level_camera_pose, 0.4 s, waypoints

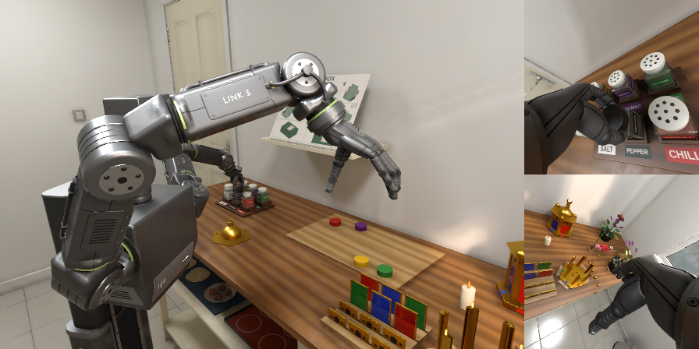R 151 192 535, 0 100 0, 96 0 -28, 81, tips 13 -10 103, 18 89 104, 3 90 105, -11 90 102, -24 88 86. L -144 539 1570, -1 100 -1, -40 -1 -92, 41, tips 13 -11 105, 20 -64 105, 5 -65 105, -8 -33 51, -18 -33 46. Base. Camera 1491, -1 29 96, 100 5 0
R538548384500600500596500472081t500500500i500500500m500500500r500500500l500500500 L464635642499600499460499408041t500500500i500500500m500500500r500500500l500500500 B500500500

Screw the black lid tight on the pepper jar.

L464635643500600499403500474026t500487498i499506499m500507498r500500498l500500498
